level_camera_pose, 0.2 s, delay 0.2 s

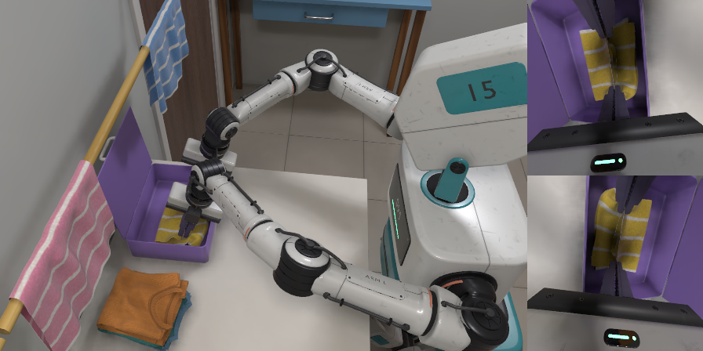R -187 1011 850, -34 94 -3, -93 -34 12, 3. L -203 1011 725, -33 94 11, 93 34 -12, 2. Base. Camera 1054, 0 74 67, 100 0 0
R453753462466594497407466512003 L449753431467594511593534488002 B500500500

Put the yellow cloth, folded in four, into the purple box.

R456755462473596496404474512006 L452755431476597510596525488002
